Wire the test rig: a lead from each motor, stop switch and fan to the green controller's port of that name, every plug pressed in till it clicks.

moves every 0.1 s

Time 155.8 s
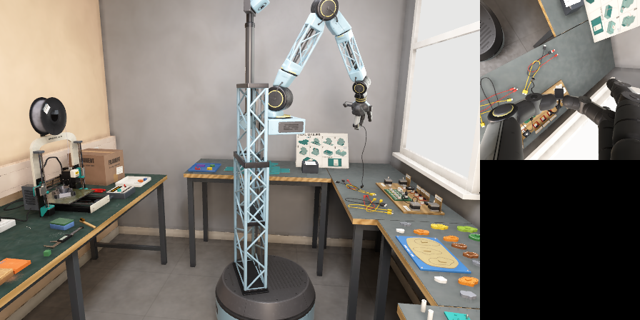C512 R682558748518588544557454569009t500482658i530594676m500514661r470594676e607403693

hold
hold
hold
hold
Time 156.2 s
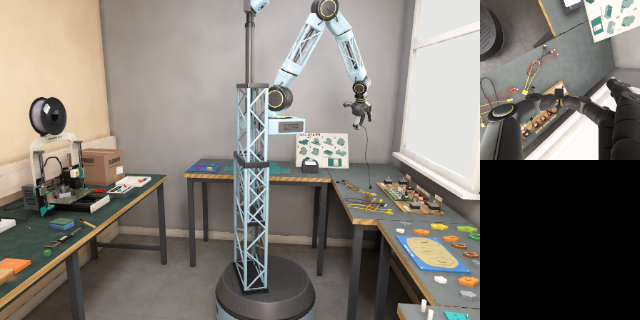C512 R682558748518588544557454569009t500482658i530594676m500514661r470594676e607403693

hold
hold
hold
hold
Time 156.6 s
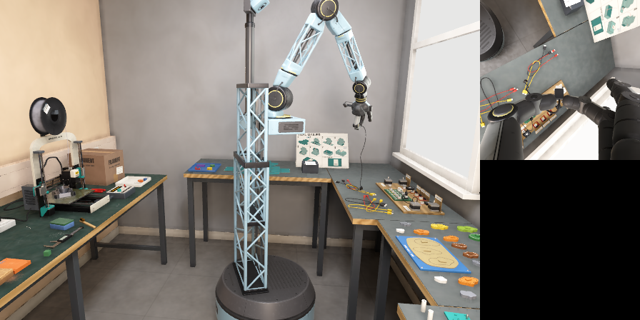C512 R682558748518588544557454569009t500482658i530594676m500514661r470594676e607403693

hold
hold
hold
hold
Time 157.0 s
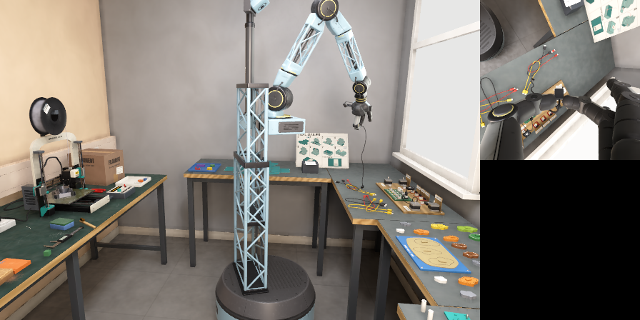C512 R682558748518588544557454569009t500482658i530594676m500514661r470594676e607403693

hold
hold
hold
hold
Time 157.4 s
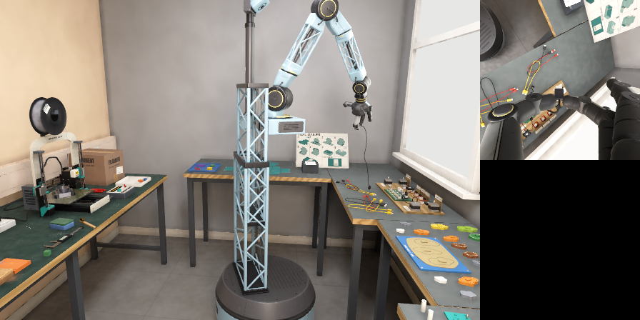C512 R682558748518588544557454569009t500482658i530594676m500514661r470594676e607403693

hold
hold
hold
hold
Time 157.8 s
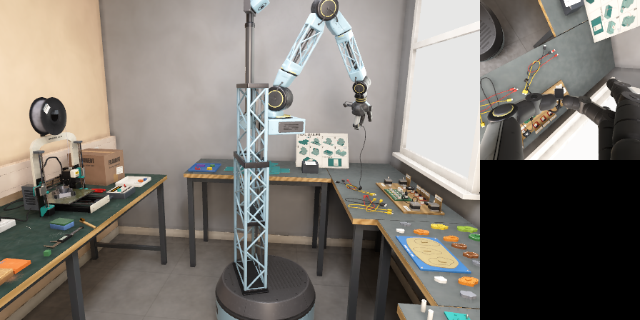C512 R682558748518588544557454569009t500482658i530594676m500514661r470594676e607403693

hold
hold
R505505512499500499500
R510512525498499498500
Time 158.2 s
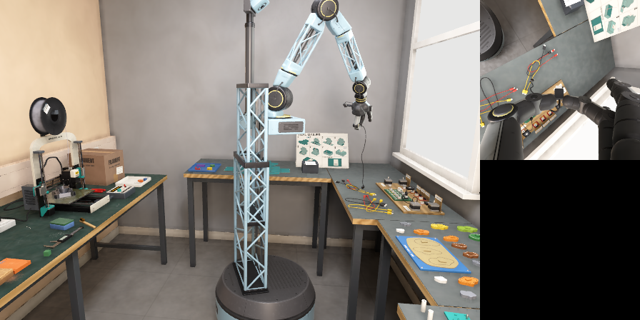C512 R683559750519588543556454569009t500482658i530594676m500514661r470594676e608404693

R516518533496498496500t500510494m500484491
R521521533494498494500t500512492m500481488
R523522528493498493500t500514491m500478486
R525524523492498493500t500516490m500475483
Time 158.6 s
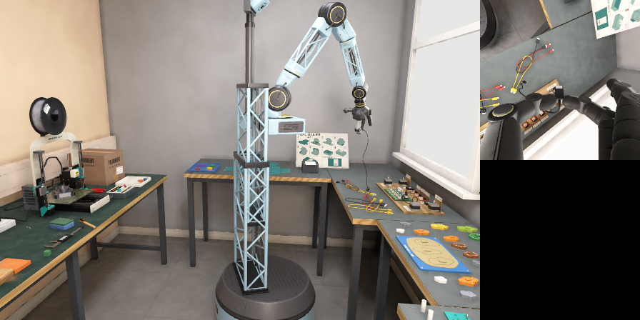C512 R691568763524590537551456574009t500482658i530594676m500514661r470594676e620409702

R528525519492497493500t500518488m500472480e527517530
R529525516492497492500t500519487m500471479e526519531
R530525512492497492500e523518536
R529525510491497492500
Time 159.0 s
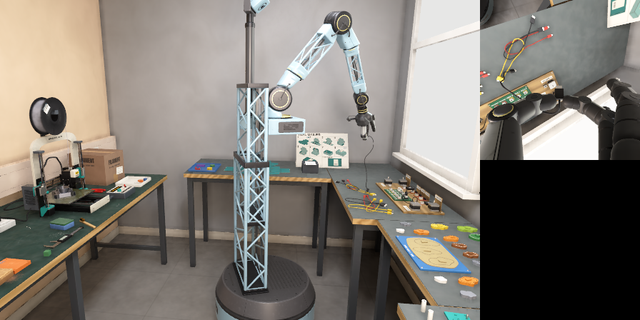C512 R704579770531591528543460581009t500482659i530594676m500514661r470594676e632417716

R530527510491496492500
R531528509491496491500
R533529507490496491500
R534529506490496491500
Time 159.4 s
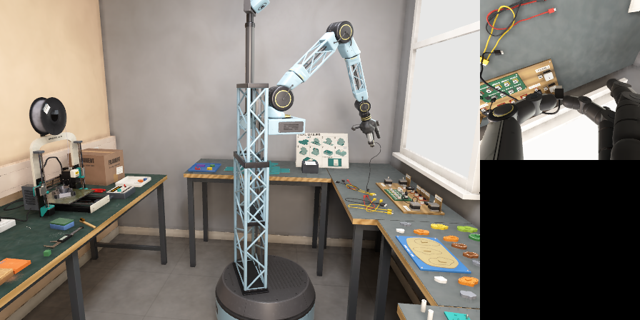C512 R717591774540590519534467588009t500482659i530594676m500514661r470594676e640427735

R535530504490495491500
R535530499491495491500
R535530495491495491500
R535529492492496491500
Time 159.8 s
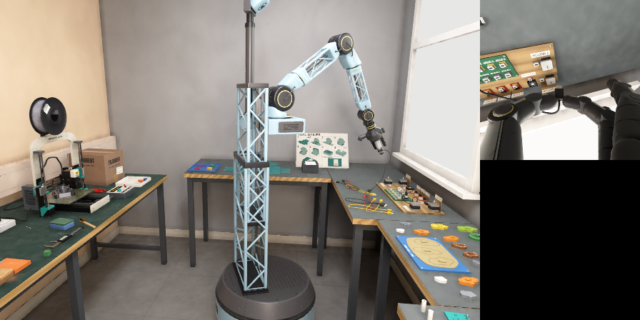C512 R732604774549586511523475594009t500482659i530594676m500514661r470594676e647442750

R535528489492495492500
R534528484493495493500
R534527482493496493500
R533527480494496493500
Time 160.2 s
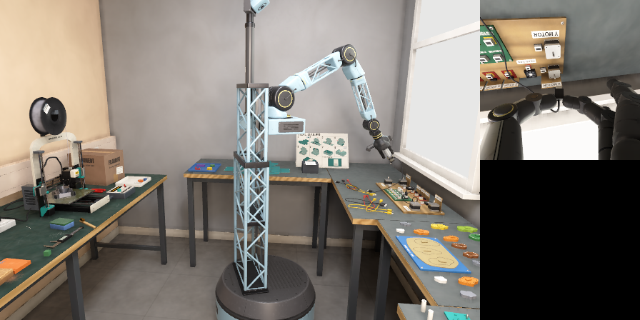C512 R747617769557582506514484598009t500482659i530594676m500514661r470594676e655457756

R531528480495496494500
R530530478495496495500
R529532480496497495500
R524536484496497496500
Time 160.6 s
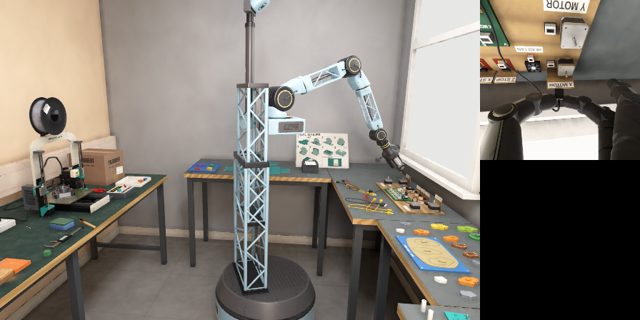C512 R760629761563578503507490599009t500482659i530594676m500514661r470594676e663473755

R517537487497497497500
R509535492
R503527495
R500514498
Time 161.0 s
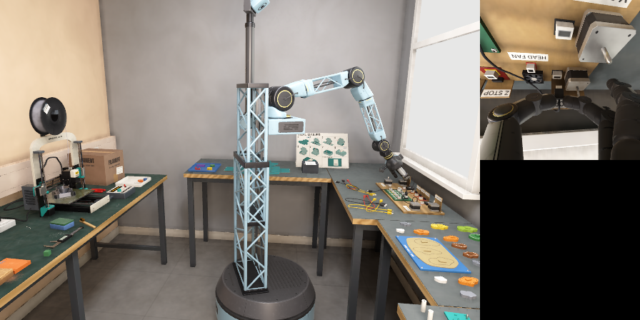C512 R765644758564577503505492600009t500482659i530594676m500514661r470594676e668487754

R500503499500500499500m500472480
Rt500515490i500498501m500477485r500497501
Rt500512492i500495502m500482489r500494503
Rt500509494i500496502m500485492r500496502
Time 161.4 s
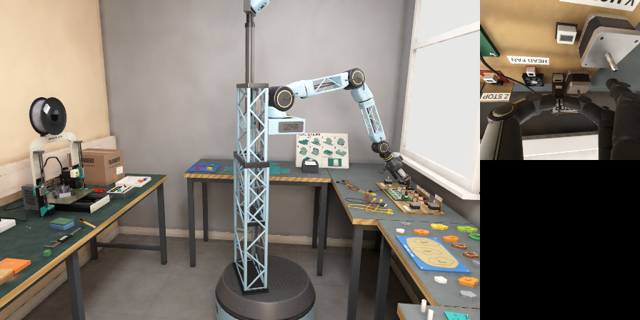C512 R765645758565576503505492600009t500482659i530592677m500514661r470592677e668488754

R500501500i500499500r500500501
R499505499499501500500i500502499r500503499
R499508499
Ri500503499r500502499
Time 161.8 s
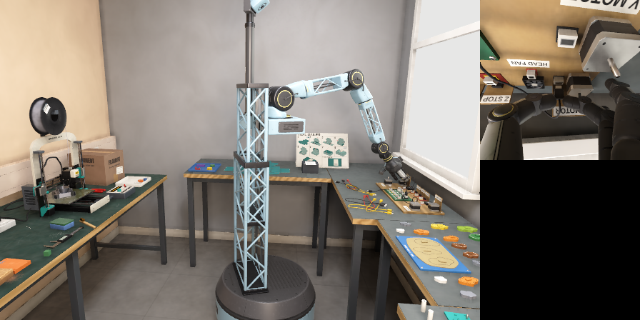C512 R765647758565576502505493600009t500482658i530592677m500514661r470592677e668490756

hold
hold
hold
hold
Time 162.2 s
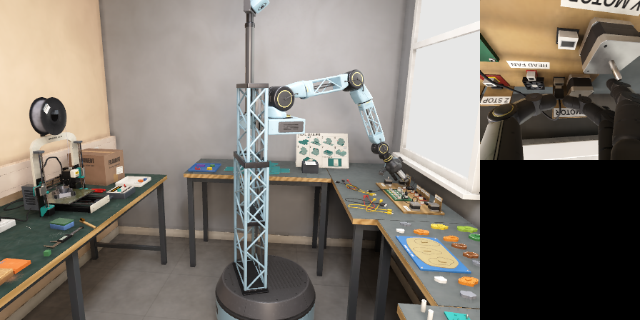C512 R765647758565576502505493600009t500482658i530594677m500514661r470593677e668490756

R499501499502498499500
R499501499503497499500
R500502498502498499500t500510494i500501500m500484490r500501499
R500501501m500484491
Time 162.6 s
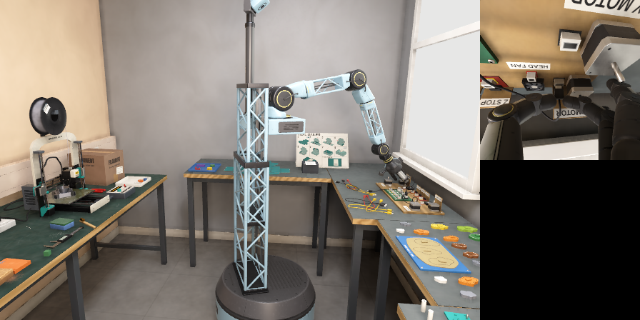C512 R765647757566575506503490599009t500482658i530594676m500514661r470594677e669490751

R499503502t500509494m500485491
R499503500
R499503499t500510494m500484490
Rt500512493m500481488
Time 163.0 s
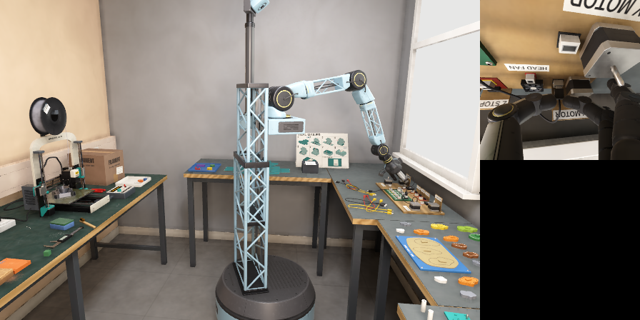C512 R764648758566575506502490599009t500482658i530595676m500515661r470594676e670491751

Rt500514492m500478486
Rt500515490m500475483
Rt500518488m500472480
R500501499t500519488m500471479
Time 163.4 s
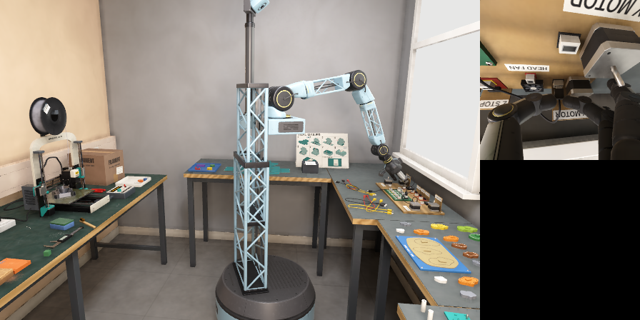C512 R764648758566575506502490599009t500482658i530595676m500514661r470594676e670491751

R500500499
R500500499
R500501499500500501500t500517488i500499500m500472481
R500503499501500504500t500514490i500497501m500477485r500497502
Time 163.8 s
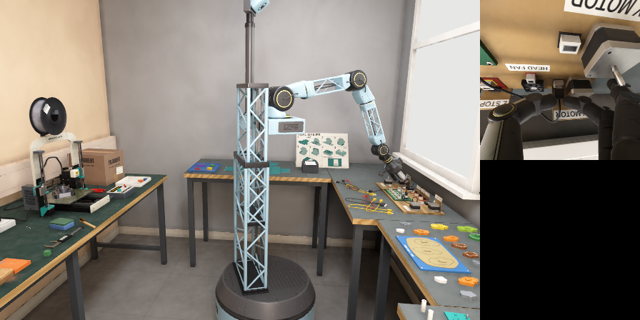C512 R764648758566575506502490599009t500482659i530594677m500515661r470594676e670491751

R500504499501500507500t500513492m500479487
R500505499t500514491i500499500m500477485r500499501
Rt500516490i500501500m500474483r500501499
R499504500500500501500t500518488i500502499m500472480
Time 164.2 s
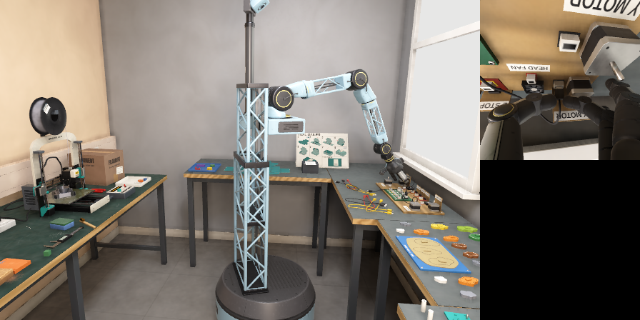C512 R764648757561579506503489599009t500482658i530593677m500515661r470593677e670490748

Rm500470479
R500505500500500502500r500501500
R500505500501500505500r500501500
R500505499502500508500
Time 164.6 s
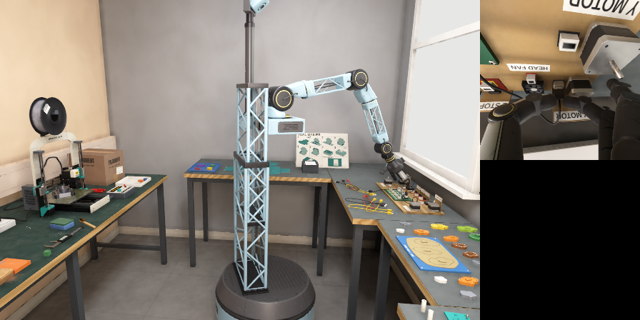C512 R764648757559581507504489599009t500482658i530594676m500515661r470594676e671489746

R500506500503500506500
R500507500504499502500
R499508501505499501500
R499509501506500500500
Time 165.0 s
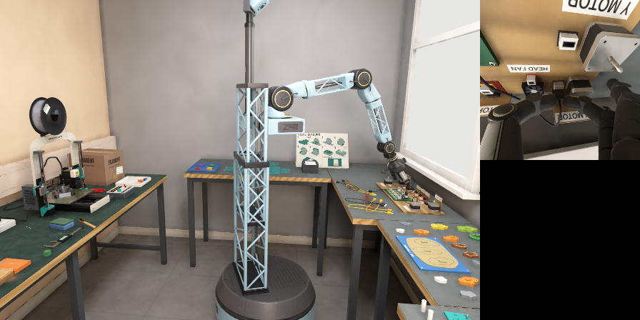C512 R764649757555583511504484599009t500482658i530594676m500515661r470594676e673489738

R500509502506500500500
R500509502506500500500
R500508503506499500500
R500508503506499500500
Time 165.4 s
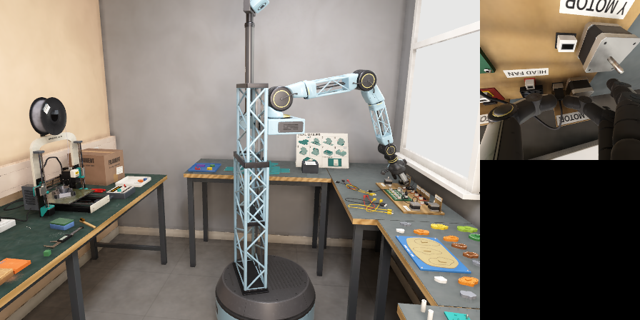C512 R764649757556581518504476597009t500483657i530594676m500515661r470594676e675490726

hold
R500508504502500500500
hold
hold
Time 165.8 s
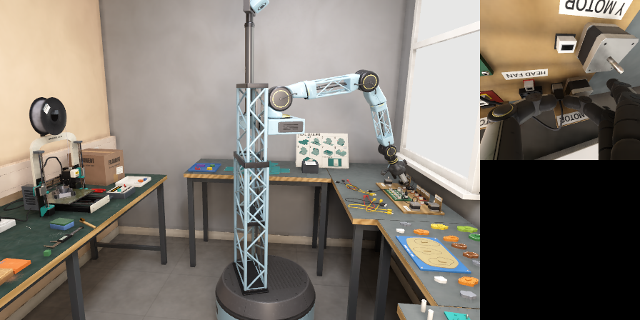C512 R764650757556580520503473596009t500482657i530594676m500515661r470594676e676491722

R501503502t500514493m500476485
R501499500t500505498m500491496
R501498500t500499500m500499500
R500496499m500501500
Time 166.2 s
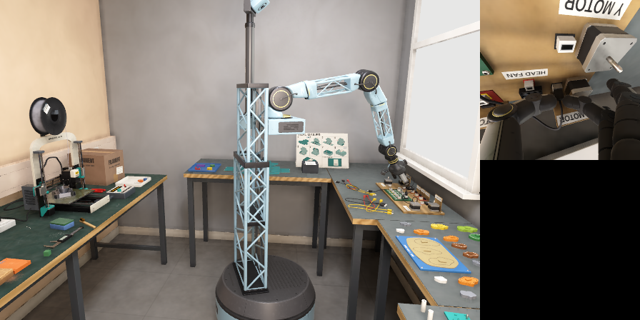C512 R764649757556580521503473596009t500482658i530594676m500515662r470594676e676491721

R495486495t500499500m500502500e498487490
R489476487t500498500i500502499m500503500r500502499
R480471474501502503500i500515492m500503499r500515492
R471473465503504507500t500499500i500520489m500501498r500520489
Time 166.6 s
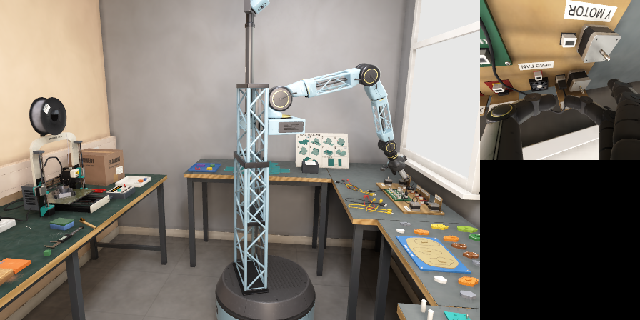C512 R760641752555581520505472596013t500480657i530598674m500517662r470599674e674481715

R458476472504507514500t500497500i500520488m500503498r500520488
R447480485504511520500t500496500i500516489m500504499r500515489
R440487495502515522500i500511492r500510492
R438496497499517521500i500506495r500506494
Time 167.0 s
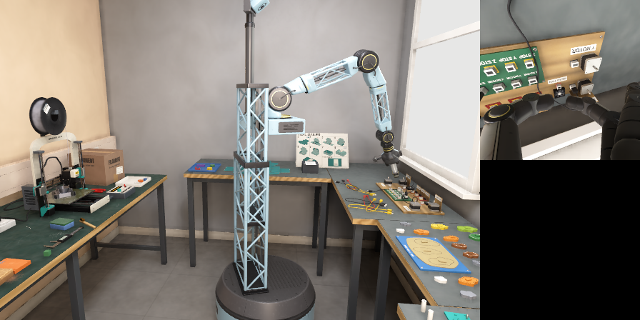C512 R738632743537591517526471592020t500477657i530622660m500521660r470621661e668464710

R443503497496517517500i500502498r500504497
R449507496494517512500i500502498
R454514497493516509500
R458524498491514506500i500504497
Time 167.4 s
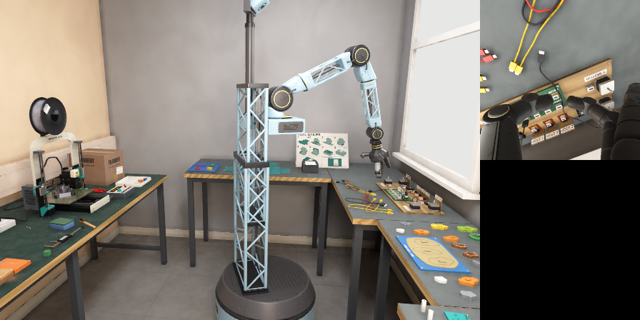C512 R716635741523597504552484584022t500476657i530622660m500521660r470625657e663458731

R464531498491512504500
R476533500493509502500i500502498
R487531499495506501500
R495519499
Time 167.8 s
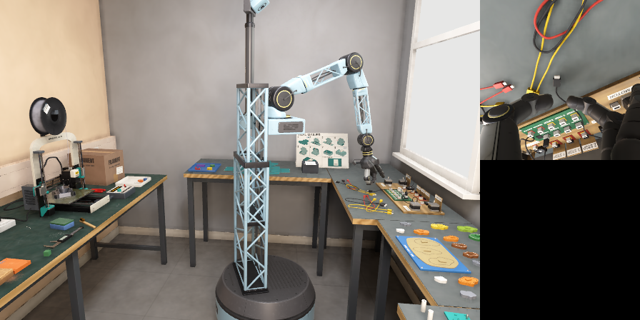C512 R705648740519598492564494577022t500476657i530625657m500521660r470624657e662468751

R499507500
hold
hold
R499511500
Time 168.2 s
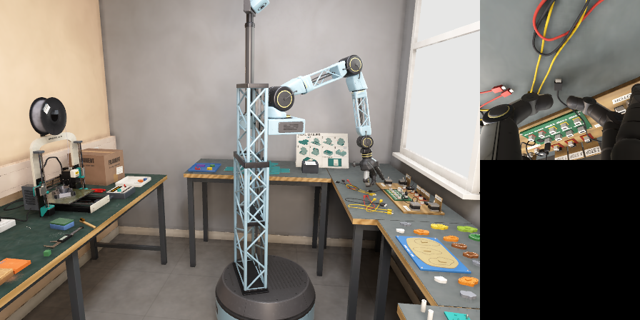C512 R704650740519598491564495576022t500476657i530625657m500521660r470624657e662470753

R498521499
R499523499
R500517500
R500508500
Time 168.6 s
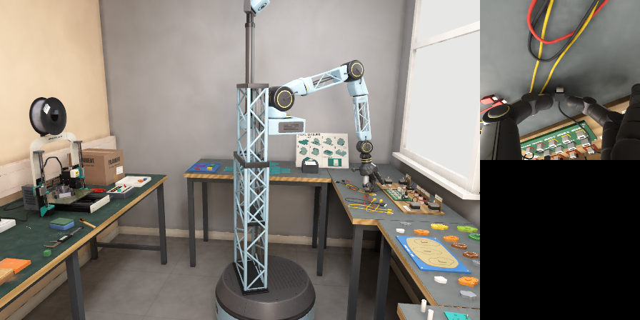C512 R704658740519598491564495576022t500476657i530625657m500521660r470624657e665477753

hold
R500500500
Rt500502500m500498500
Rt500505500m500495500
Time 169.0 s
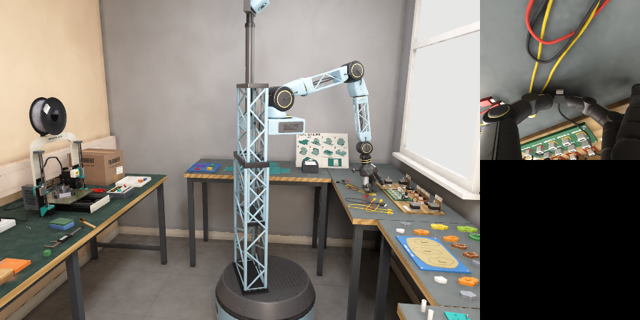C512 R704659740519598491564495576021t500477657i530625657m500521660r470624657e666478753

hold
Rm500495500
Rt500503500m500495500
Rt500500499i500499501m500497499
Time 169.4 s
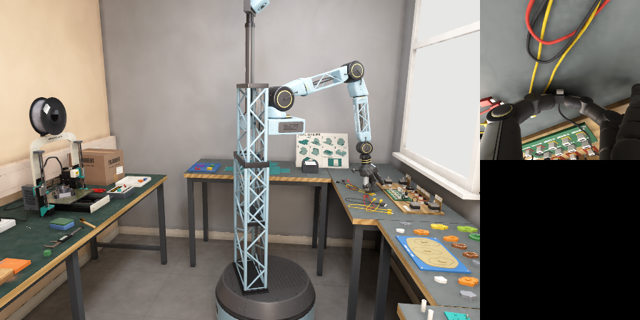C512 R704659740519598491564495576012t500480658i530625657m500516660r470624657e666478753

Rt500502498i500495504m500495497r500497503
Rt500503499i500494505m500494497r500495504
Ri500493506
Ri500493505m500495498r500496503
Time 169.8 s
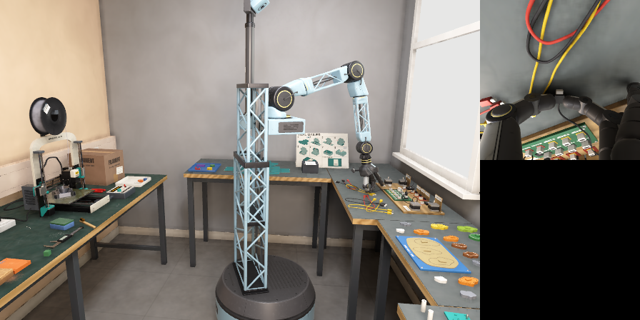C512 R704659740519598491564495576011t500481657i530619662m500515660r470620661e666478753

Rr500494504
R500497500i500496503r500494504
R499492500
R499484500
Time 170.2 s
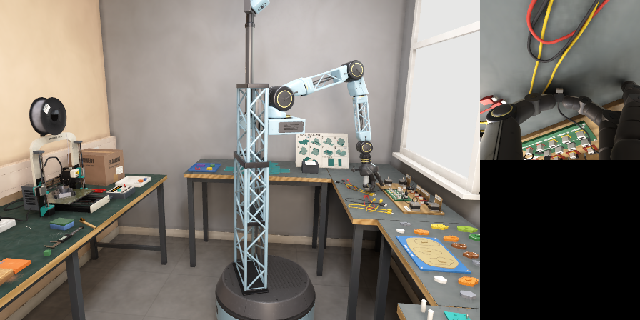C512 R704657740519598491564495576010t500481658i530614666m500514659r470614665e665476752

R500479500t500504498i500498501m500495498r500498502
R501484500i500497502m500494497r500497503
Rt500505498i500496502m500493497r500495503
Ri500495503m500492496r500495503
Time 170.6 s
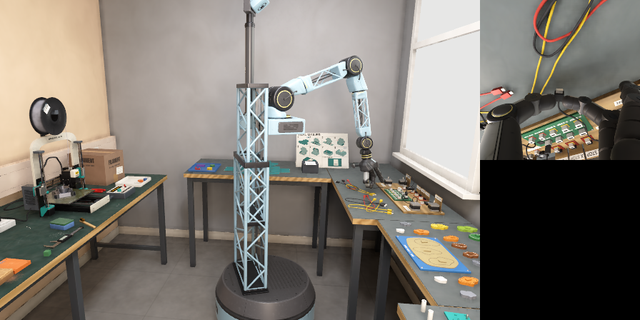C512 R704651740519598491564495576009t500481658i530611668m500514660r470611668e663471752

Rt500506497i500495503m500491496r500496503
R500500502i500495503m500490495r500495503
R500500512502500499500t500507496i500495503r500495503
R500500524503501496500t500508496i500495503m500489494
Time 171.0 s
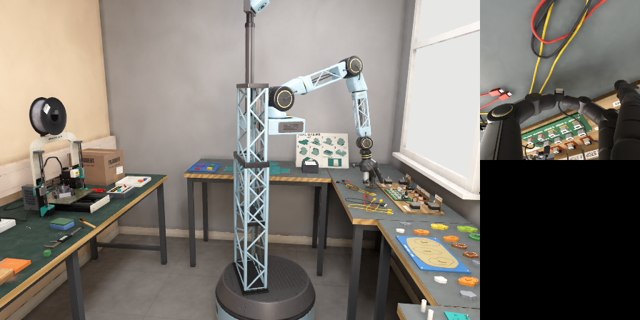C512 R704652742519598492564494576009t500481658i530604671m500514660r470604672e663471753

R501500534505503493500i500495503m500488494r500495502
R501500542506504491500t500509495i500494503m500487493r500495503e499501504
R501500545506506492500i500495502r500494503e496502512
R501500544504506495500e490503526
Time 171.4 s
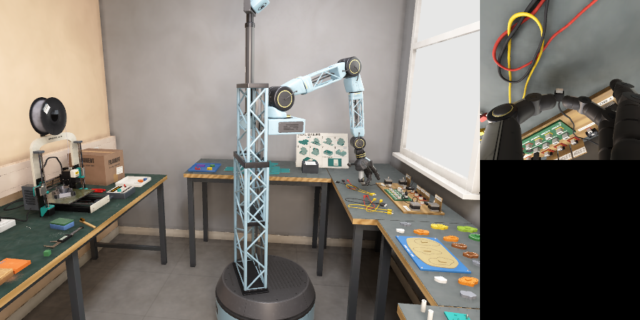C512 R705652758530596498568481571009t500481658i530598675m500514660r470599674e661471757

R500500542502506499500i500497501r500496501e484504537
R500500537500506502500e478505546
R501501533498505503500e472509553
R501502531497504504500
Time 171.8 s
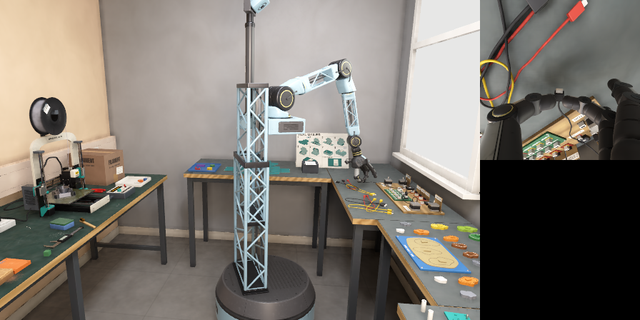C512 R705652775528596496574481565009t500481658i530595676m500514660r470595676e652474776

R500504529497504505500e467518553
R501504527497504505500
R501512517497503503500
R501519509t500507496m500489494r500500501
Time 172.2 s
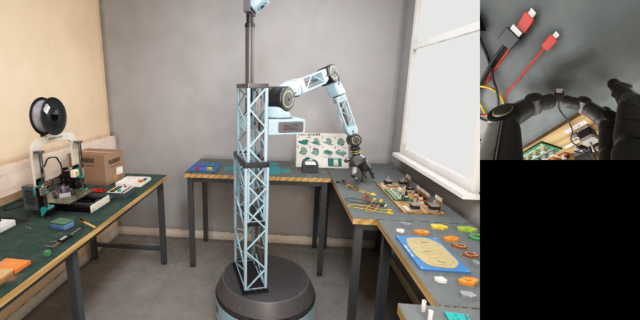C512 R705655785521597490578489561009t500481658i530595676m500514660r470595676e640483795

R500516502t500503499m500496498r500500501
R500506500500500500500t500499500m500501500r500499500
Rr500499500
Rm500501500r500500499
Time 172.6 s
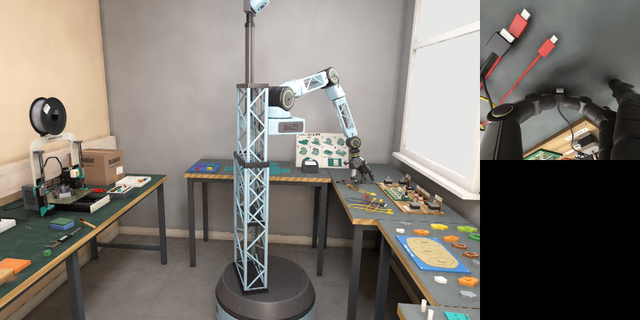C512 R705658786522597490579488561010t500481658i530597675m500515660r470594676e641485795

Rt500498500m500501500
Rt500496500i500501500m500504500r500503499
Rt500493500i500506497m500508500r500510495
Rt500495500i500515492r500519490
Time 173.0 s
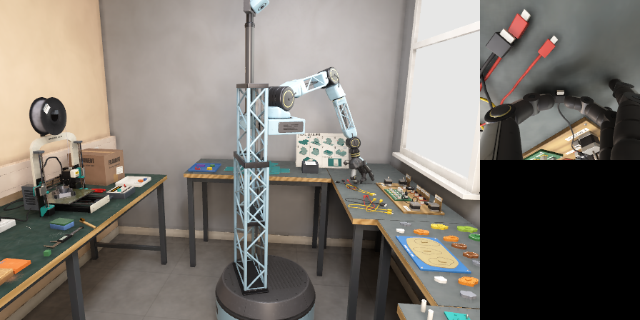C512 R705658786522597491579488561018t500478658i530598674m500519660r470598674e642485794

Ri500525484m500504500r500520488
Rr500517488
Ri500513490r500511492
Rr500507494
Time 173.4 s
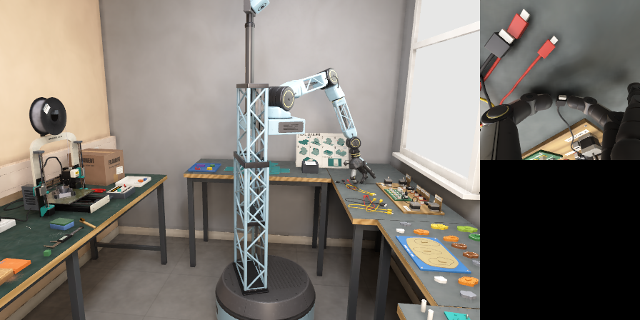C512 R705659786521597490579490561024t500475658i530622659m500523660r470620660e640487796

Rt500500501r500504497
R500499500
R500495500r500501499
R500490500
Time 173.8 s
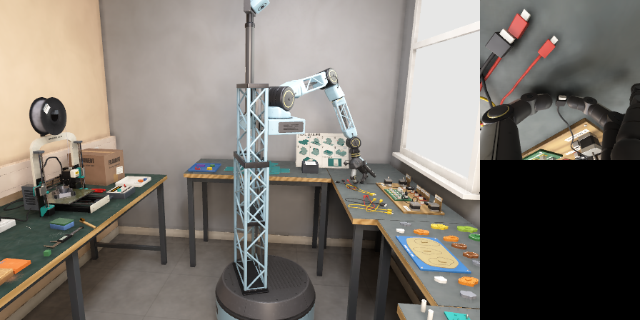C512 R705658786521597489579490561024t500475658i530624657m500523660r470625657e640486796

R500483500
R500478499r500503497
R500477499
R500479500
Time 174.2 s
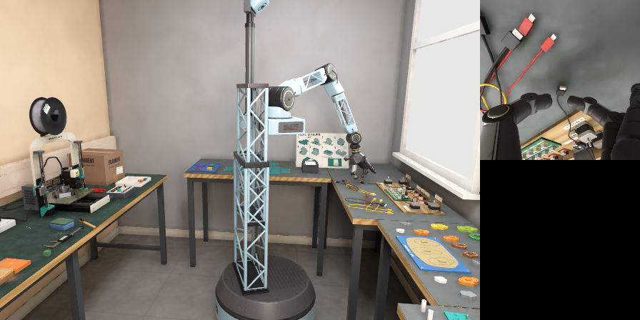C512 R705650786521597490579489561024t500475658i530624657m500523660r470622660e638479796

R500487500
R500495500
hold
hold
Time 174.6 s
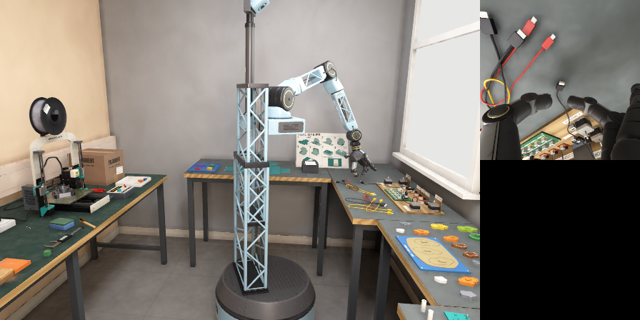C512 R705646786521597489579490561024t500475658i530624657m500523660r470622660e637476796

R502502498502502506500t500502500m500498500r500503497
R504504496504505512500t500501499m500499499
R505504494509506514500t500503498i500497502m500495498r500501499e532503466
R504503495514506513500t500503500i500501500m500498500r500503497e537499455
